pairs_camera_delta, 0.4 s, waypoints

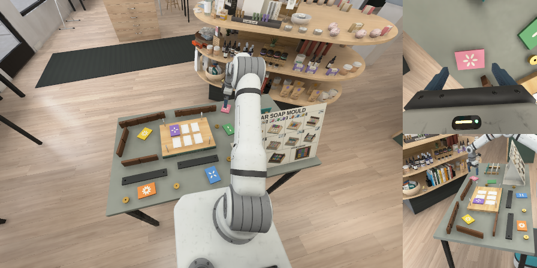R 171 -219 1000, 1 60 80, -33 76 -57, 96. Base. Camera 1563, 0 -60 -80

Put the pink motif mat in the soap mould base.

position x=+1 y=+34 z=+43 rotation rx=+0.4 ry=-0.9 rz=-0.7
